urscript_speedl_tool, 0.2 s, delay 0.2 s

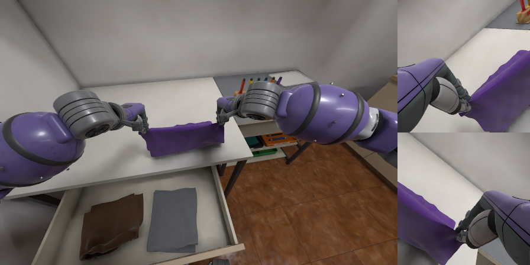R 85 351 368, -4 99 15, -27 -15 95, 0, tips 15 40 124, 22 50 126, 3 50 125, -13 47 122. L -190 340 319, 0 99 15, -2 15 -99, 0, tips 13 -37 126, 20 -50 125, 4 -50 126, -13 -47 122. Base. Head 0 49. Camera 1331, 0 75 66, 100 0 0

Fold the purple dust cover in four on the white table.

speedl(in_tool([0.002, -0.002, 0.002, 0.00, 0.00, 0.00]), a=5) # right
rq_move(255) # right
set_thumb([0.000, 0.000, 0.000]) # right
set_index([0.000, 0.000, 0.000]) # right
set_middle([0.000, 0.000, 0.000]) # right
set_ring([0.000, 0.000, 0.000]) # right
speedl(in_tool([0.001, 0.002, 0.002, 0.00, 0.00, 0.00]), a=5) # left
rq_move(255) # left
set_thumb([0.000, 0.000, 0.000]) # left
set_index([0.000, 0.000, 0.000]) # left
set_middle([0.000, 0.000, 0.000]) # left
set_ring([0.000, 0.000, 0.000]) # left
set_base([0.000, 0.000, 0.00])
set_head([0.00, 0.00])
